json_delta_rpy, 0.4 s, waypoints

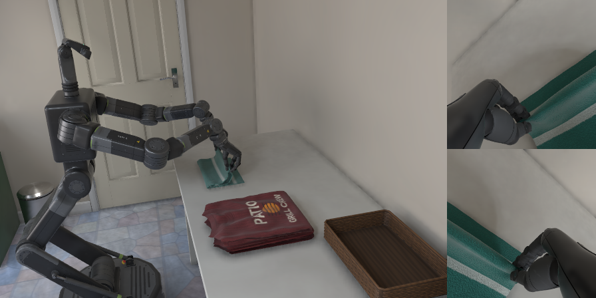R 641 -128 877, -16 0 -99, 99 0 -16, 0, tips 16 35 126, 22 49 125, 5 51 126, -12 47 122, -28 49 109. L 637 123 877, -17 0 -99, -99 0 17, 1, tips 14 -35 125, 21 -50 126, 5 -50 126, -12 -47 121, -28 -49 109. Base. Camera 322 -1808 1667, 16 91 -38, 98 -20 -7

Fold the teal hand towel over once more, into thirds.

{"right": {"position": {"x": 18.4, "y": 0.2, "z": -19.1}, "rotation": {"roll": 0.0, "pitch": 2.2, "yaw": 0.0}, "thumb": {"thumb_x": 2.6, "thumb_y": 37.6, "thumb_z": -17.2}, "index": {"index_x": -3.3, "index_y": -19.0, "index_z": -8.7}, "middle": {"middle_x": -0.2, "middle_y": -10.0, "middle_z": -5.2}, "ring": {"ring_x": 0.0, "ring_y": -0.1, "ring_z": 0.0}}, "left": {"position": {"x": 18.3, "y": -0.3, "z": -18.4}, "rotation": {"roll": -0.1, "pitch": 2.0, "yaw": -0.1}, "grip": 0.00, "thumb": {"thumb_x": 4.1, "thumb_y": -34.7, "thumb_z": -15.8}, "index": {"index_x": -1.4, "index_y": 18.9, "index_z": -9.0}, "middle": {"middle_x": -0.4, "middle_y": 9.9, "middle_z": -5.5}, "ring": {"ring_x": 0.0, "ring_y": 0.1, "ring_z": 0.0}, "little": {"little_x": 0.1, "little_y": 0.0, "little_z": 0.0}}}
